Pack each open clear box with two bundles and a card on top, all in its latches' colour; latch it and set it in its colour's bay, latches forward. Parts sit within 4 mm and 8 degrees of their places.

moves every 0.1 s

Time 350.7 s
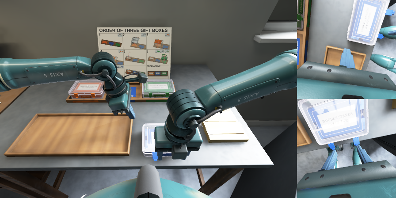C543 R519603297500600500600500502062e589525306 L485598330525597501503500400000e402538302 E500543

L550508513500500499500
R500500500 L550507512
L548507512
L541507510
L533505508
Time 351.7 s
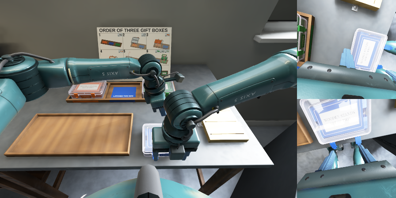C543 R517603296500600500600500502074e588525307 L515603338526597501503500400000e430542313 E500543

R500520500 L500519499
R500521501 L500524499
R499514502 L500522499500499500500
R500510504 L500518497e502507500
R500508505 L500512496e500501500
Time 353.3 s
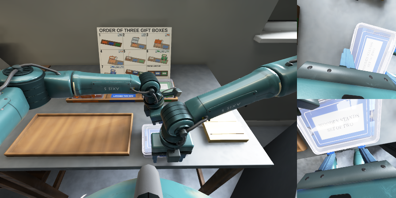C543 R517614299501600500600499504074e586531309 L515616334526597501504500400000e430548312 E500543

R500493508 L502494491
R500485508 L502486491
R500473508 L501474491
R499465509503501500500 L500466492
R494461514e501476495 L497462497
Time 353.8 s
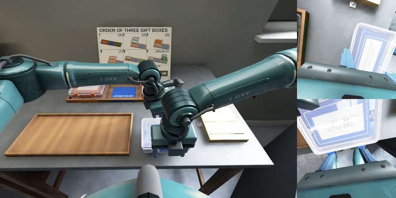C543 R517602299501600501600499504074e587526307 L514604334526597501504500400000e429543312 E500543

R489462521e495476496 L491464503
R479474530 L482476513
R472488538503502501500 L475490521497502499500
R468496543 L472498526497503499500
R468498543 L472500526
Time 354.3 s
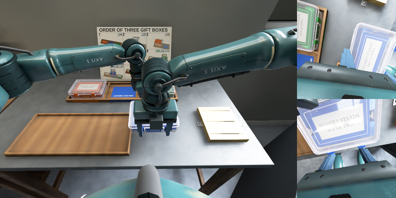C543 R504594313501600501600499503074e578521309 L502595348526597500503500400000e423538311 E500543

R468498542503502501500 L472500526
R468498543503502501500 L472501526498502500500
R468499543 L472501527498503500500
R469499542503502501500 L472501526
R469498542 L473500526
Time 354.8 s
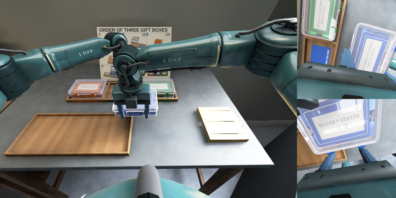C543 R487594331501600500600499501074e560525313 L486595366526597500501499400000e421540310 E500543

R470498542 L473500526498502500500
R473498540503502501500 L476501524
R477498534 L480501519
R487498524 L489500508
L498500498
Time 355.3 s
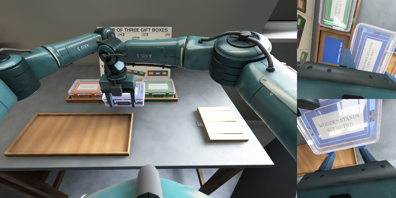C543 R476594343501600500600499500074e543530312 L475595378526597500501500400000e426541312 E500543

hold
hold
hold
B502500500
B511502500
B525506500
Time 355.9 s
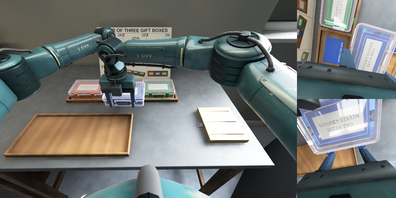C543 R476594344501600501600499499074e543530313 L475595378525597500501500400000e425541312 E500543

B540509500
B549511500
B552512500
L503500493497502499500 B548511500
B538509500
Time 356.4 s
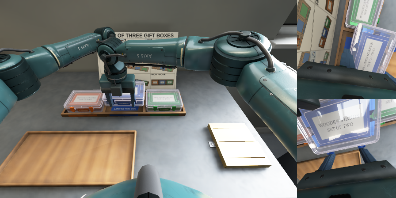C543 R476594344501600501600499499074e543530312 L475595378526597500500500400000e426541312 E500543

B523506500
hold
hold
hold
hold
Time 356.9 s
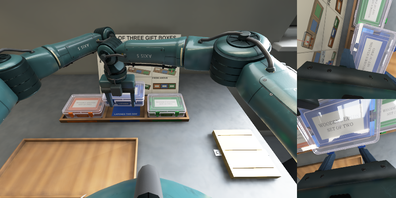C543 R476594344501600501600499499074e543530312 L475595378526597500500500400000e426541312 E500543

hold
hold
R501511508503500500500 L502512492498500499500
R500524508504499499500 L500525492
R499531507504499499500 L499532492499500498500
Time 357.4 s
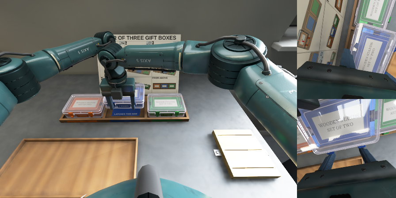C543 R476599343502600501600498500074e542533312 L475600378526596501501500400000e425543311 E500543

R500529508504499499500 L500530492499500498500
R500524507 L501525492
R501517508 L502520493
R501511509 L503513494
R501506508 L503509493
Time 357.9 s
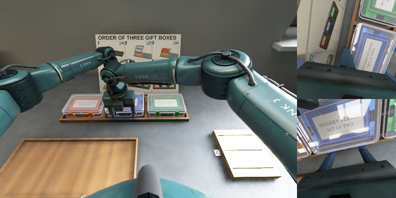C543 R475611343503600503600497501074e540539312 L474611378528596502501502400000e424549311 E500543

R501502508 L503505493
R502501508503500500500
hold
hold
R501500506 L502502495498501500500
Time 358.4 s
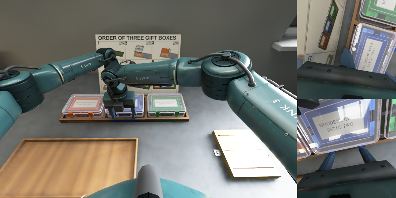C543 R475612343502600503600498501074e540539312 L474613378527596502502502400000e424550311 E500543

R501500504501500500500 L501501497499501500500
R500500502 L500501498
R500499500 L500499500500500499500
R500497496501500499500 L500496503
R500492492500500499500 L500493506
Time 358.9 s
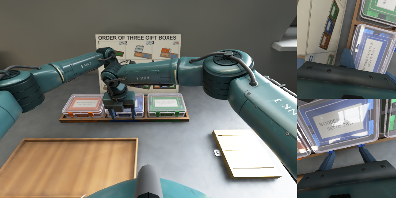C543 R475611342502600504600498501074e541539312 L474612379528596502501502400000e424550311 E500543

R500481492 L500487505
R500469494 L499480503
R500459495 L499470501
R500454495 L500463500
R500459495 L500466500
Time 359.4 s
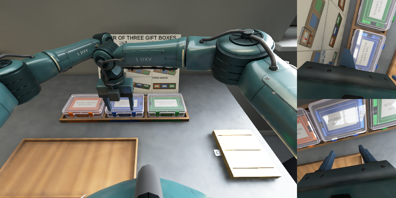C543 R475592339502600504600498501074e543529312 L474598380528596502501502400000e425544312 E500543

R500468496 L500474500
R500483498 L500486500
hold
R500500500
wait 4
R500501499 L500500499
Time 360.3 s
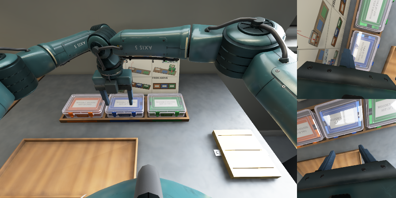C543 R475586338502600504600498501074e544525311 L474593380528596502501502400000e425540312 E500543

hold
hold
R500500500
hold
R509498498500500500506 L494498495500500500540
R524496496 L483494485500500500540
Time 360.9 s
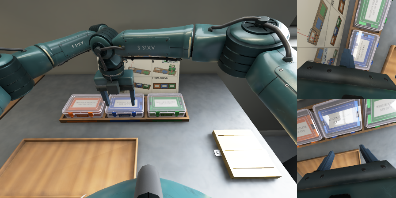C543 R478585337502600504600498501080e546525311 L472592378528596502502502400002e423540311 E500543

R539493494 L472489476500500500540
R549492492e550488499 L465487470500500500540
R553492491e553488495 L462487468500500500540
R554491491e554490491 L460487467500500500540
R554491491 L460486467499501500540
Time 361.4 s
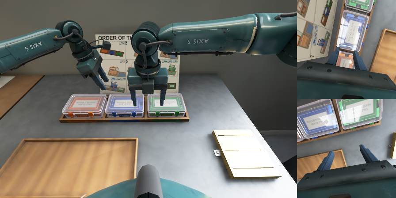C543 R504581333501600504600499501080e572519310 L453586362528596503502503400047e398538299 E500543

R554491491 L461486467499501500538
R554492492 L462487467
R554491492 L461487466
R549492492 L464487469
R541493493e534499478 L470489475
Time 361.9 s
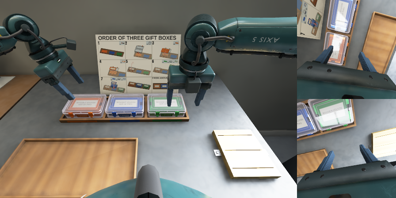C543 R531577328501600504600499501080e598519300 L433578345528596503501502400080e380536281 E500543

R529495496e522499484 L480493483
R513498498e509499493 L491497493
L498500499
hold
hold
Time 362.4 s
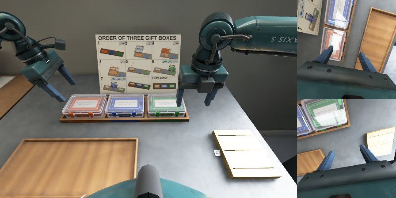C543 R537576327502600504600498501080e604519295 L429578342528596502501502400080e377536276 E500543

hold
hold
hold
hold
hold
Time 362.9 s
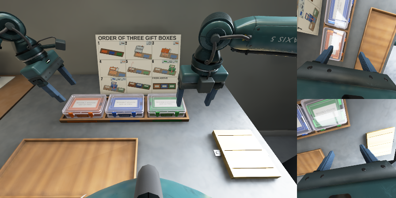C543 R537576327502600504600498501080e604519295 L429578342528596502501501400080e377536276 E500543

hold
hold
hold
hold
hold
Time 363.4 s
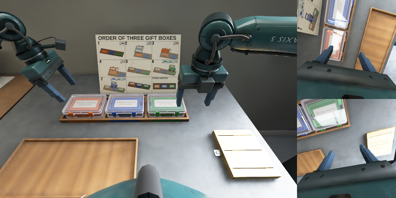C543 R537576327502600504600498501080e604519295 L429578342528596502501502400080e377536276 E500543

done
